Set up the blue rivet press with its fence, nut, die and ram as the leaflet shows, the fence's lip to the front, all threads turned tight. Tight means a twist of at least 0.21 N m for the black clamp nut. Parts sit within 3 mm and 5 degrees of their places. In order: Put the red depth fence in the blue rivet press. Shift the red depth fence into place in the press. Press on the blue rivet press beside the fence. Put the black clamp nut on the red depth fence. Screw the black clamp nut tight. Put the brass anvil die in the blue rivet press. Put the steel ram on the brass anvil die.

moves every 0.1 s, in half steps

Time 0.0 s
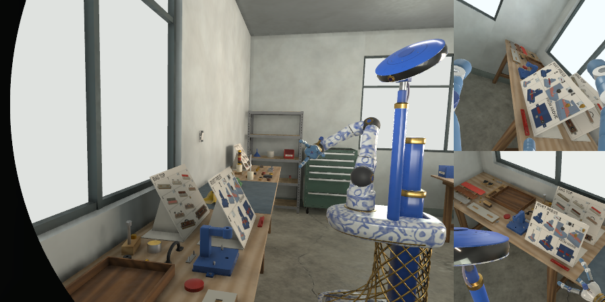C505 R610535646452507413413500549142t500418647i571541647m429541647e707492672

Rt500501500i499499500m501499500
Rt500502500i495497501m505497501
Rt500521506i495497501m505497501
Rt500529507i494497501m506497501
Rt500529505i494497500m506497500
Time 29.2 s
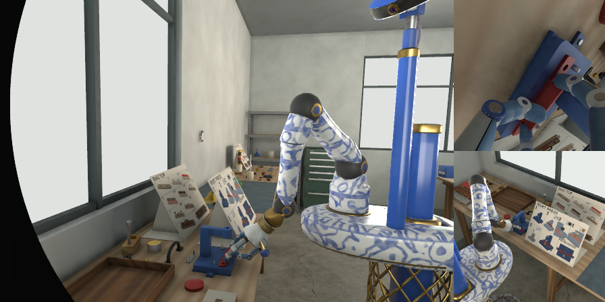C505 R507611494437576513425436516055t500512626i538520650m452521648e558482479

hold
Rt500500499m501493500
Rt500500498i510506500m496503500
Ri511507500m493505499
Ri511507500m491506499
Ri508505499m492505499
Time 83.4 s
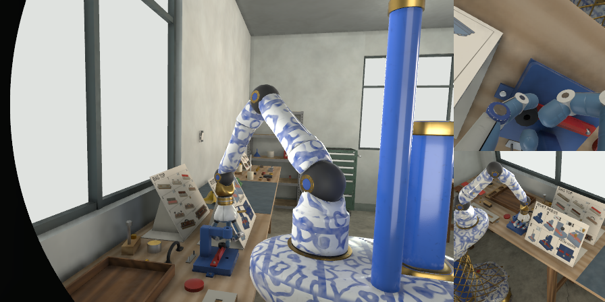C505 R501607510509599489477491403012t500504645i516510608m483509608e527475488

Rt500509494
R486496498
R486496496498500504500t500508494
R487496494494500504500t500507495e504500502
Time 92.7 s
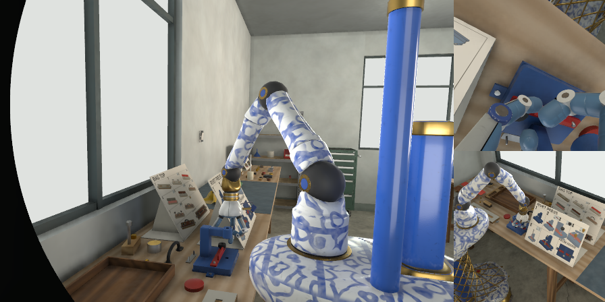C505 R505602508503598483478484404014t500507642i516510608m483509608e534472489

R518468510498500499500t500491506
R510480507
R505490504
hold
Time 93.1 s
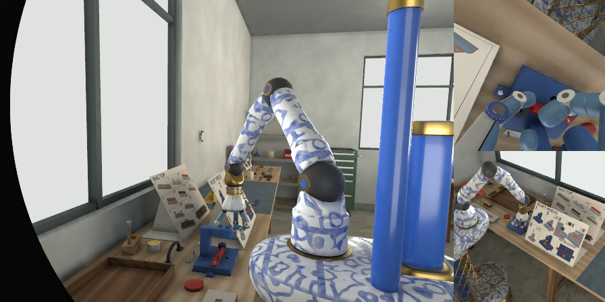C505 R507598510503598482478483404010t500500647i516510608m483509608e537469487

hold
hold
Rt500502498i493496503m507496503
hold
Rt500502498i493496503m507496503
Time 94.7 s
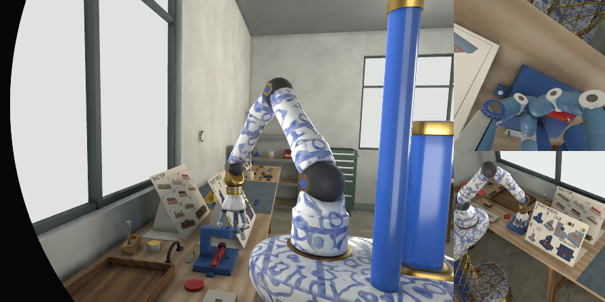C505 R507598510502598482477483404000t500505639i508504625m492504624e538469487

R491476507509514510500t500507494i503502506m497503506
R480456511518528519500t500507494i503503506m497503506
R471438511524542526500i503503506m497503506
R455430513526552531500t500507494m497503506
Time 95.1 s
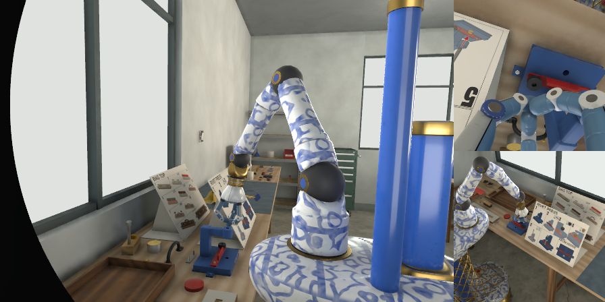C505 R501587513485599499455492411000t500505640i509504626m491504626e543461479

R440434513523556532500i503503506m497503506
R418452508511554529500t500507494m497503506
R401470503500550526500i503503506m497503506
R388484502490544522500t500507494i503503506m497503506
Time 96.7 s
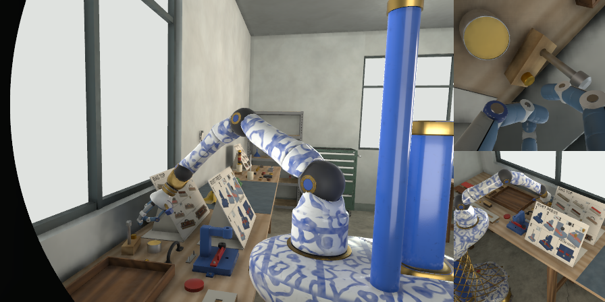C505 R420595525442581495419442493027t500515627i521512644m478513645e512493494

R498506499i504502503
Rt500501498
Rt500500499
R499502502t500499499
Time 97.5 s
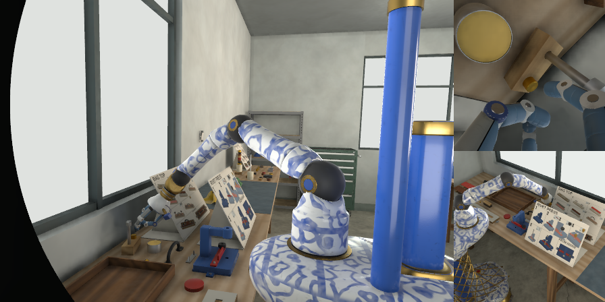C505 R417599525442581493420441490032t500516623i525514646m475514647e509499495

R474542504499494502500
R478538499499496502500t500501498
R487526499t500501497
R492516499
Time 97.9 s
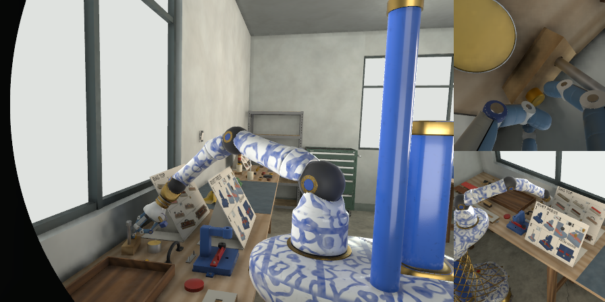C505 R413607526442581490420441488033t500517620i525514646m475514647e505509496

R494508499
hold
R500500500t500500501
hold
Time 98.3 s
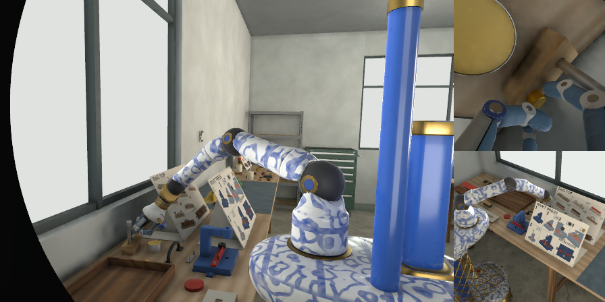C505 R412609526442581490420441488033t500517619i525514646m475514647e505510496

Rt500500502i495497501m505497501
Rt500500502
Rt500500502
Rt500500502i495497501m505497501
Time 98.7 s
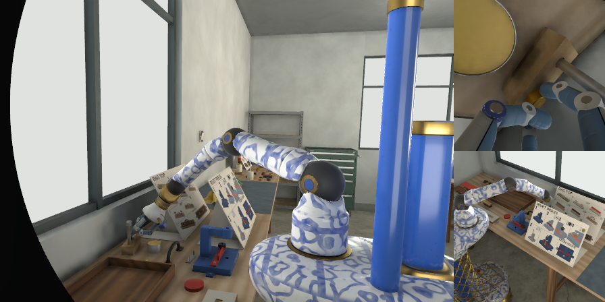C505 R412609526442581490420441488027t500517621i520512647m479512648e505510496

Ri495497501m505497500
Rt500500498i495497500m506497500
Rt500500498i493497499m506496499
Ri492496498m507497499
Rt500500499m508496498
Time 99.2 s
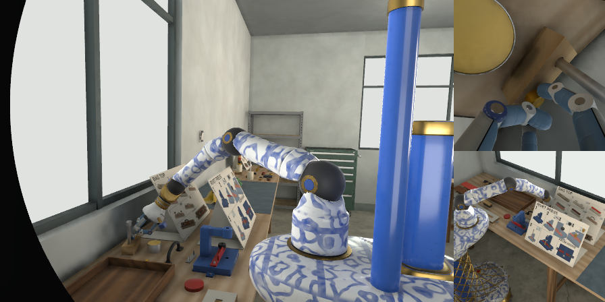C505 R412608526442581490420441488021t500517620i517509649m483509649e505510496

hold
Rt500500501
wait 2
R500498500t500500502
R500490500
R501480498
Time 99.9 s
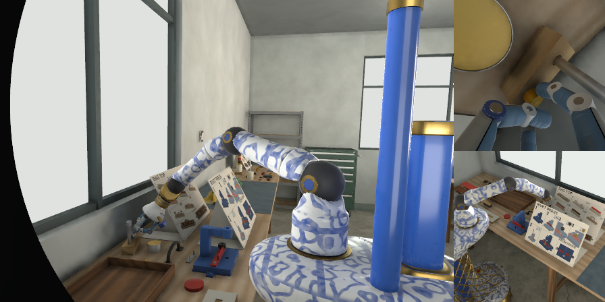C505 R412607526442581490420441488020t500517623i518508649m484507649e505509496

R503470499
R502464501
R499466502
R499476502
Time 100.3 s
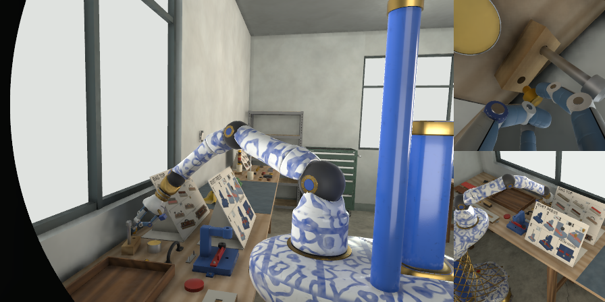C505 R412600526442581491420441488020t500517623i517507649m484507649e506504495

hold
hold
hold
R506488501
R514476502
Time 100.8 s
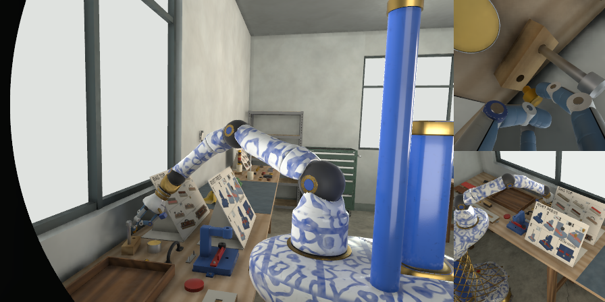C505 R413599526442581490420441488020t500517623i517507649m484507649e507503495

R530462500503502499500
R548454495504502495500
R573456484508504492500
R594468475513508490500
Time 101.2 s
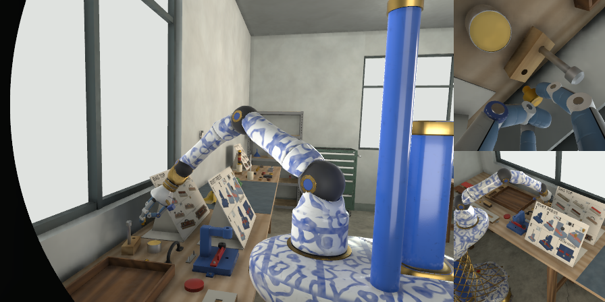C505 R423590525444582495419443487020t500517623i517507649m484507649e514489492

R607474470515510487500
R609476469515510487500
R609476469515510487500
R611478470515508485500
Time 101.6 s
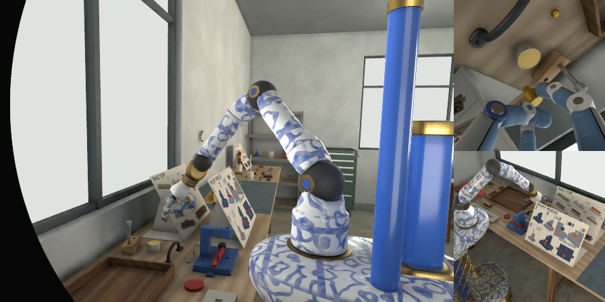C505 R447584519450586509413452488020t500517623i517507649m484507649e526470483

R612480472515508485500
R611482474513508486500
R613486481510508487500
R614490488509508489500
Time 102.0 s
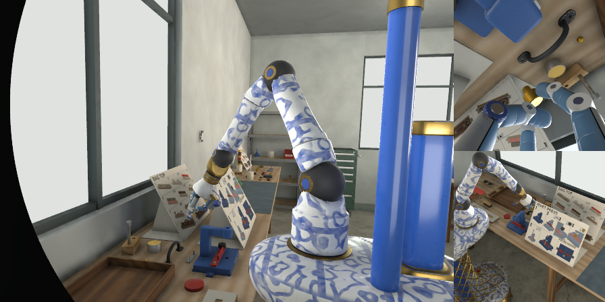C505 R471580513459589521409461488020t500517623i517507649m484507649e536458471

R616494494507506490500
R618500499504502491500
R619504506504502491500
R618508510501502492500
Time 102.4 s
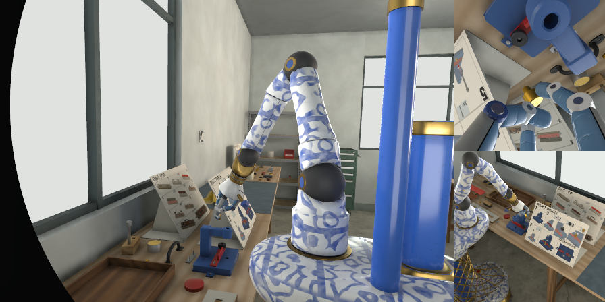C505 R497579513465590526406467489020t500517623i517507649m484507649e551453467

R612512509498500495500
R602516507494498498500
R574526495490494502500
R544538480485490509500
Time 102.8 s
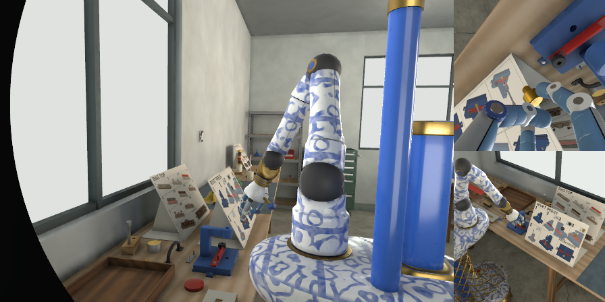C505 R516582513466591523406467489020t500517623i517507649m484507649e569455470

R508552466479486519500
R481564454474484526500
R461568448473484527500
R451566446474484526500
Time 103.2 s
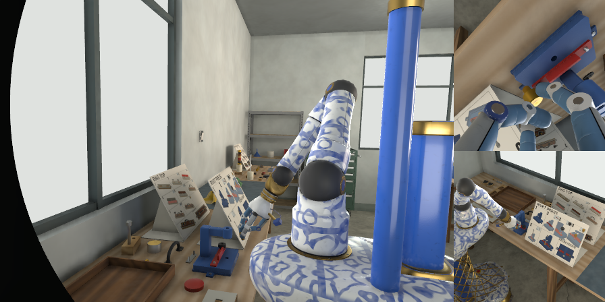C505 R514596503448585501416448486020t500517623i517507649m484507649e589473487

R452550455480488520500
R459532469489492510500
R471516481
R481506489
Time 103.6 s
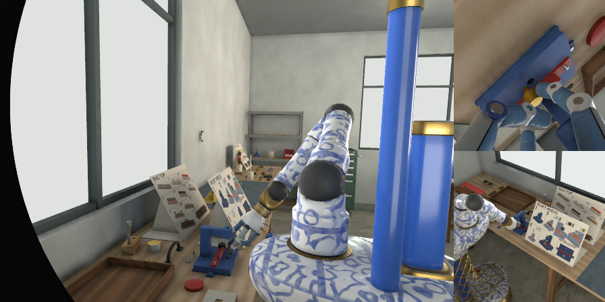C505 R505604495440579489422439486020t500517623i517507649m484507649e591488498

hold
hold
R500500500499500502500
hold
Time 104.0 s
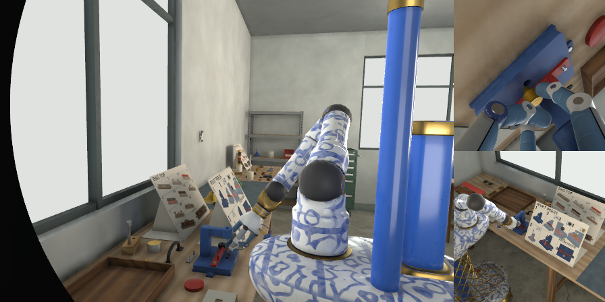C505 R504604494440579489422439486020t500517623i517507649m484507649e590489499

R500498500
hold
hold
R500502496503500499500
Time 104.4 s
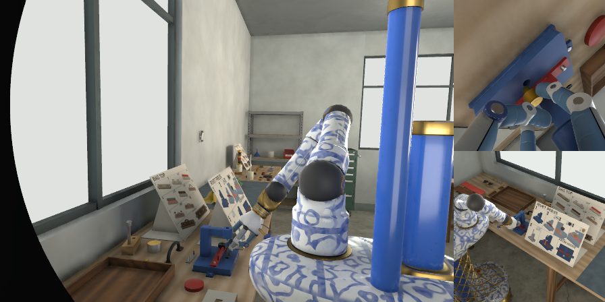C505 R504604494440579489422439486020t500517623i517507649m484507649e591489499

R497504492505500498500
R494504493
R495504496
R496504498
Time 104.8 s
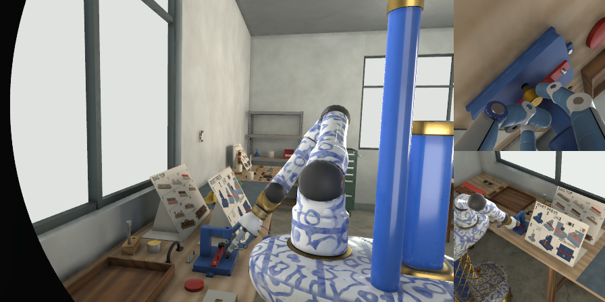C505 R503605493440580490422440485020t500517623i517507649m484507649e589489500

R496504498
R498504499
R497504501
R497504501
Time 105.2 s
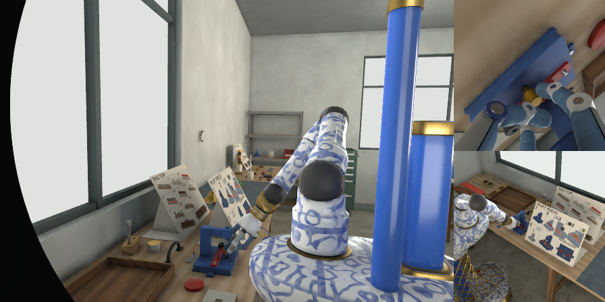C505 R502606493440580490422440485020t500517623i517507649m484507649e588490501

R497504501
R500504500
R500504500
hold
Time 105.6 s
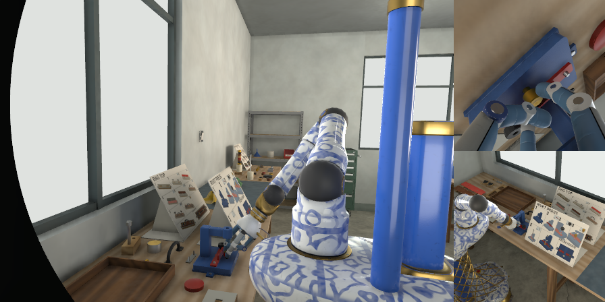C505 R502607493440580490422440485020t500517623i517507649m484507649e588491502

R500502500
R500502500
hold
hold
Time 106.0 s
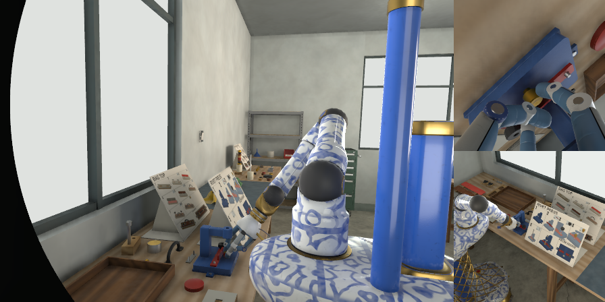C505 R502607493440580490422440485020t500517623i517507649m484507649e588491502

R500502500
R500506500502500501500
R500508500
R501506498503500499500
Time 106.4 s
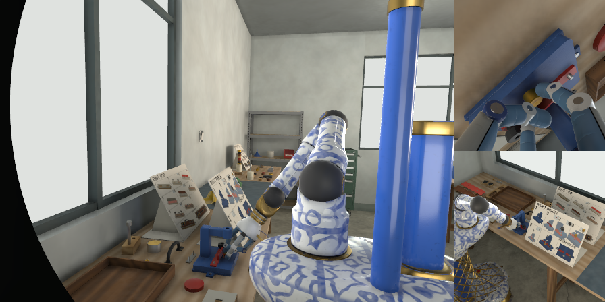C505 R502609493440580491422440484020t500517623i517507649m484507649e588493502

hold
hold
R500500500
hold
Rt500500499i506503500m494503500
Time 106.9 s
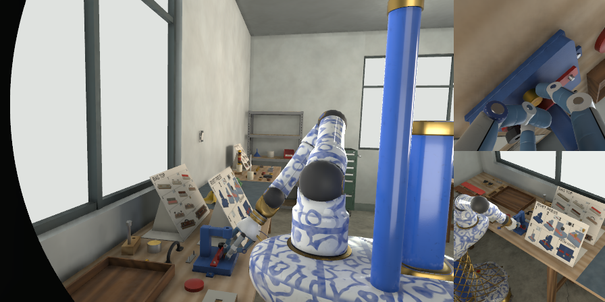C505 R502609493441580492422440484020t500517623i517507649m484507649e588493503

Ri505503499m495503499
Rt500499500
Rt500499501i504503499m496503500
Rt500499502i502503499m497503499
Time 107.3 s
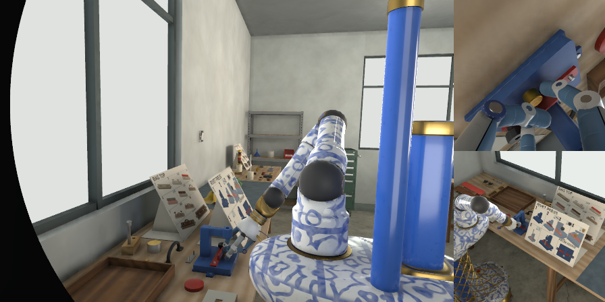C505 R502609493441580492422440484028t500517623i523511648m478510648e588493503

Rt500500502m498503499
Rt500500501
Rt500501498m500502500
Rt500500498m499503500
Rm499504500
Rt500500498m499505500
Rt500500499m498505500
Rm497505501
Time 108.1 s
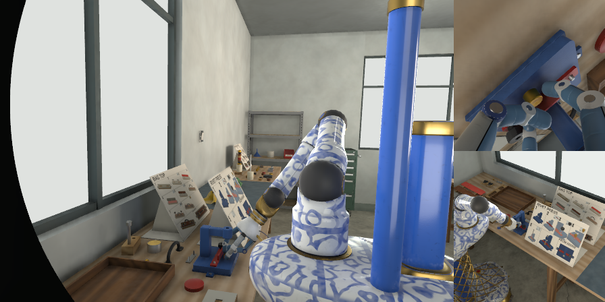C505 R502609493441580492421440484030t500517621i523513647m478513646e588493503

Rt500500501
R506494502m496504502
R514486504t500500498m497503502
R526474509t500500499m497500502
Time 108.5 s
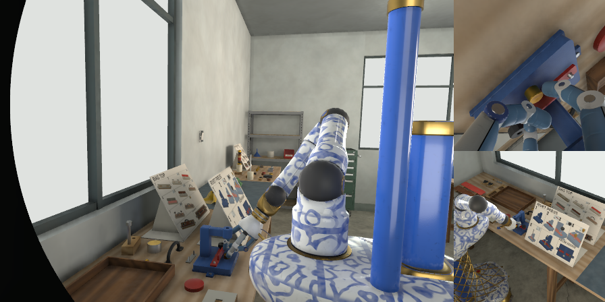C505 R503607493441580492422440484033t500517622i523513647m475516648e589491501

R538464519501502498500t500500499m500498500
R549450537507512490500t500500498m502497499
R556438553513524480500i500501499
R554434561518530473500m502499499
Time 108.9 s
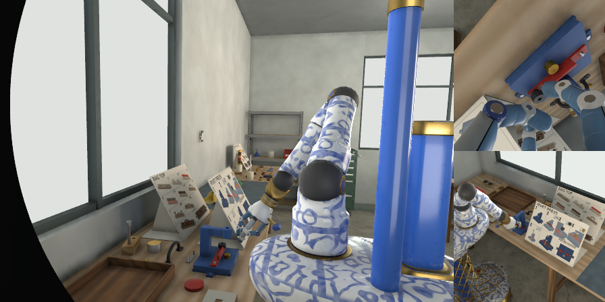C505 R516595503449586504414450490031t500517619i523513647m476513647e590475488

R544436560518532473500
R512442549516530479500t500500501
R478448532511524485500
R437458510505518493500t500500501
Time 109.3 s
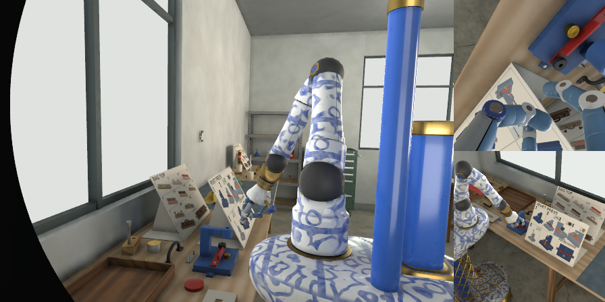C505 R518585512464591521407463503031t500517619i523513646m477513647e570457472

R405464494502514501500t500500502
R389470485498510506500
R382474481495508507500t500500502
R377476482494508508500t500500502
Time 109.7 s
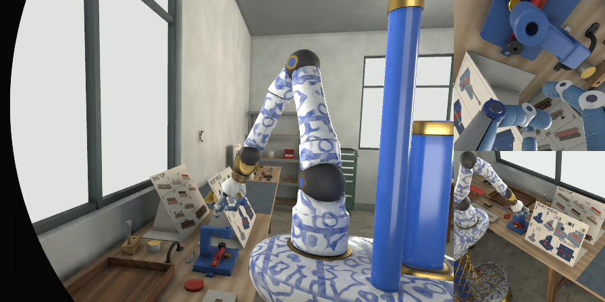C505 R493577510465591523409461513031t500517622i523514646m477513647e550453465

R375478481494508508500t500499503
R376482483493506506500t500500501
R375486487493506506500t500500498
R373490491493506506500t500500498
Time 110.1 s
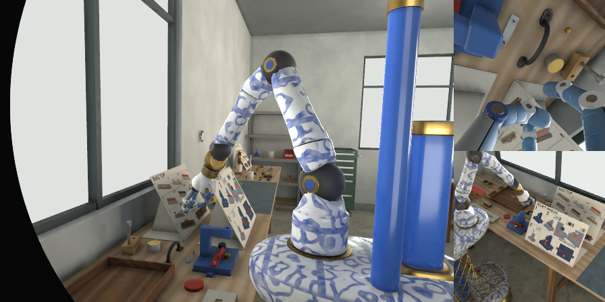C505 R469574508463591521411459520031t500517623i523514646m477513647e533455461

R374494493494506504500t500500498
R375496496494506504500t500500498
R377498497491506505500e421542492
R377498497491504505500e424548495
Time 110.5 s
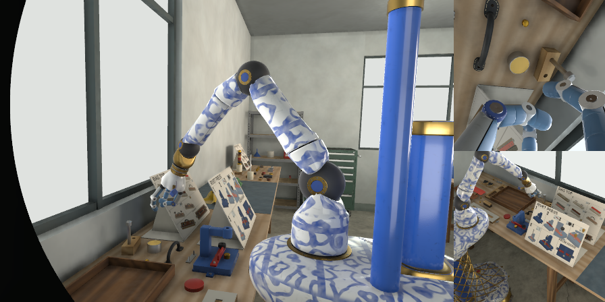C505 R438574508462591517413459528031t500517620i523514646m477513647e515463459

R379500498494504504500t500500501
R394512502496504505500
R416524503496504505500t500500502
R448530504t500500502
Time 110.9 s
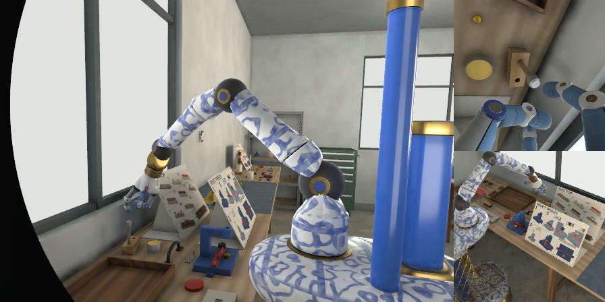C505 R417577509461591515415459532031t500517622i523514646m477513647e500475459

R474530504t500500502
R491520505
Rt500500498
Rt500500498
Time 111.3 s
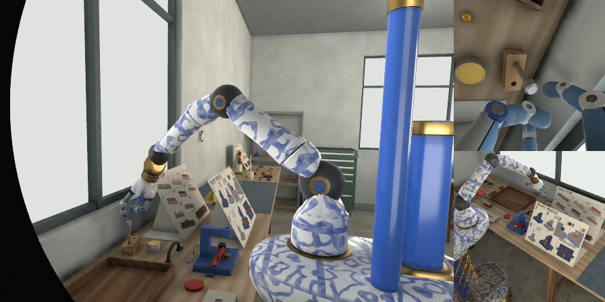C505 R415580509461591515415458532031t500517622i523514646m477513647e497479461

hold
R500502500t500500499
R498514506
R493528510t500500501
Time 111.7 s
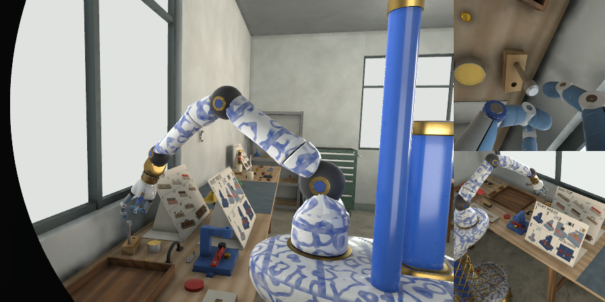C505 R415583510460591515415458532031t500517620i523514646m477513647e496480462

R491534511t500500501
R492536509t500500501
R492528508t500500502
R494518504
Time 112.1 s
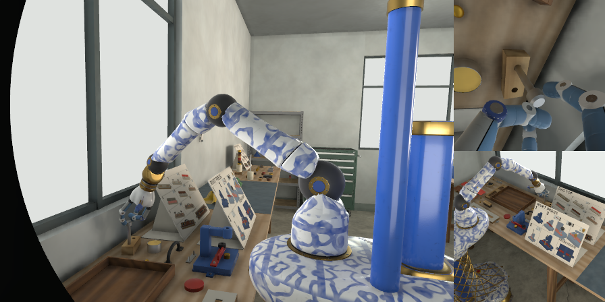C505 R413589512461591515415458532031t500517623i523514646m477513647e493485464

R496508500
R498502499t500500498
hold
hold
Rt500500498i494497501m507496500
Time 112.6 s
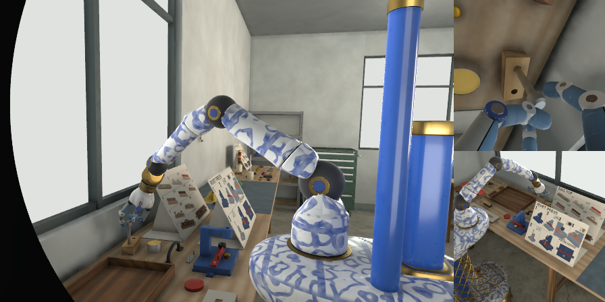C505 R412590512460591515415458532031t500517621i523514646m477513647e493486465

Rt500500499i495497501m505497501
Ri495497501m505497501
Ri494496500m506496500
Rt500500501i494496500m507496499
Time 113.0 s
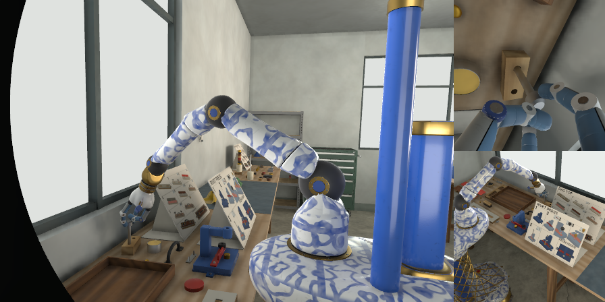C505 R412590512460591515415458532023t500517620i518510648m482510648e493486465

Rt500500502i494496500m508496499
Ri493497500m508497498
Rt500500502i491498498m510497498
Rt500499502i490498497
Rt500499503
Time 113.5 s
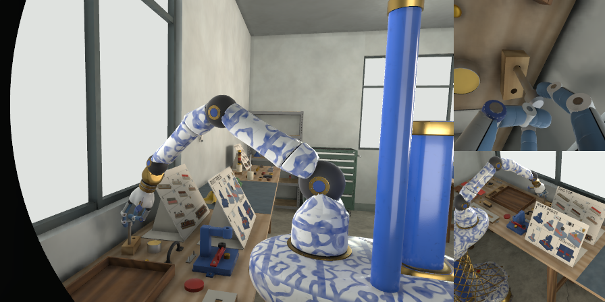C505 R412590512460590515415457532020t500517623i518508650m485508649e493486465

Rt500499503
hold
hold
R500498500
R500490500
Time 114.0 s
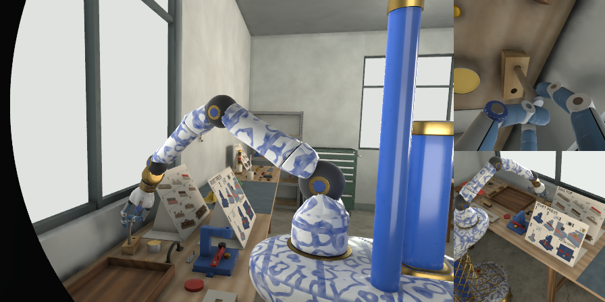C505 R412590512460591515415457532019t500516626i518508650m485507650e493486465

R500478500
R500466500
R501458498
R501450498
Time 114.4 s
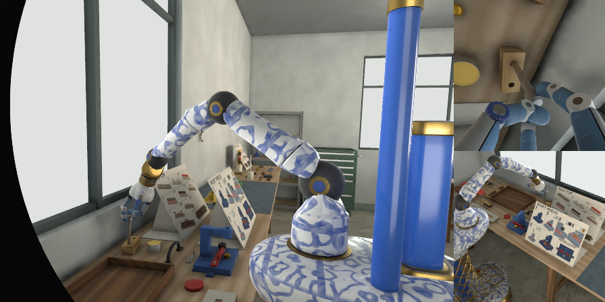C505 R412583512460591515415457532019t500516626i518508650m485507650e495483463

R502452501
R501460503
R500478500
hold
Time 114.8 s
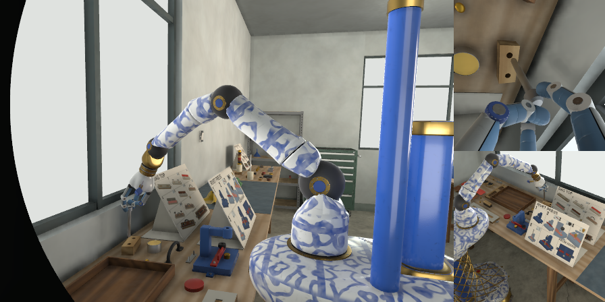C505 R412575512460591515415458532019t500516626i518508650m485507650e497479462

hold
hold
R512494498500498500500
R526490496503496499500
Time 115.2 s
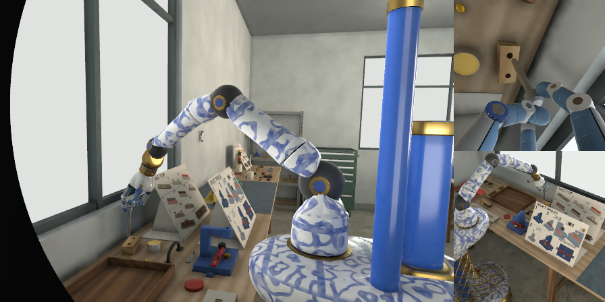C505 R413575512460591515415458531019t500516626i518508650m485507650e497479462

R545480491505494498500
R565472487508490497500
R583468484511488496500
R597464483512486497500
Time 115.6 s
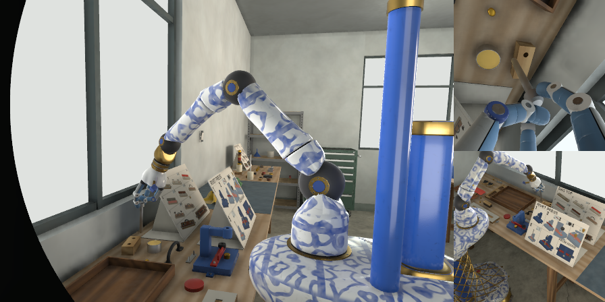C505 R427570509461590518413457523019t500516626i518508650m485506650e507468458

R599462482511486494500
R599462482510486491500
R599464482508484491500
R599464482506482492500
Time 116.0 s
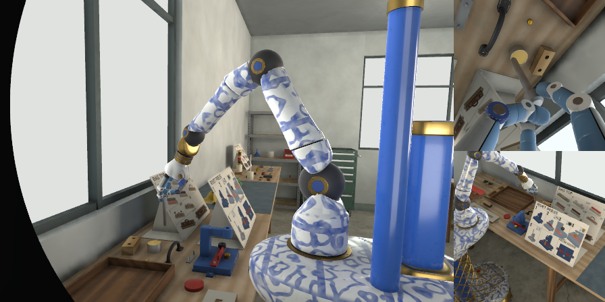C505 R448561505462590520409459509019t500516626i518508650m485506650e525455452

R601464483503482493500
R601466483499480493500
R602468485494478493500
R604470486491476496500
